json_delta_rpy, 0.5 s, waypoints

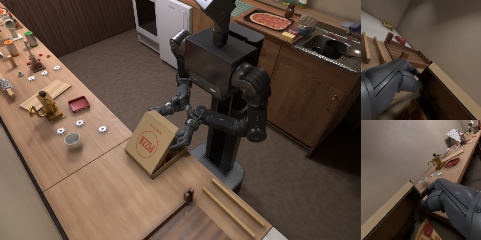R 398 -89 130, 90 39 -20, 40 -92 1, 0, tips 12 45 100, 13 58 105, 5 38 52, -8 36 47, -18 35 43. L 395 75 130, 92 -34 -20, -35 -94 -1, 0, tips 12 -44 100, 13 -58 107, 5 -38 53, -8 -36 47, -18 -35 43. Base. Camera 803 592 970, -46 -51 -73, -74 67 -1

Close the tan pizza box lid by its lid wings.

{"right": {"position": {"x": -20.8, "y": 3.0, "z": -39.0}, "rotation": {"roll": 0.6, "pitch": -1.1, "yaw": 4.8}, "thumb": {"thumb_x": 3.0, "thumb_y": 24.0, "thumb_z": -18.0}, "index": {"index_x": 6.6, "index_y": -37.3, "index_z": -18.1}, "middle": {"middle_x": 0.0, "middle_y": -0.6, "middle_z": 0.8}, "ring": {"ring_x": -0.1, "ring_y": 0.2, "ring_z": -0.3}, "little": {"little_x": 0.5, "little_y": -0.7, "little_z": 0.7}}, "left": {"position": {"x": -21.3, "y": -4.5, "z": -36.4}, "rotation": {"roll": -0.8, "pitch": -1.4, "yaw": -4.8}, "thumb": {"thumb_x": 3.7, "thumb_y": -21.2, "thumb_z": -15.0}, "index": {"index_x": 8.4, "index_y": 44.0, "index_z": -23.4}, "middle": {"middle_x": 0.0, "middle_y": 0.1, "middle_z": 0.0}, "ring": {"ring_x": -0.1, "ring_y": -0.1, "ring_z": -0.3}, "little": {"little_x": 0.4, "little_y": 0.2, "little_z": 0.4}}}
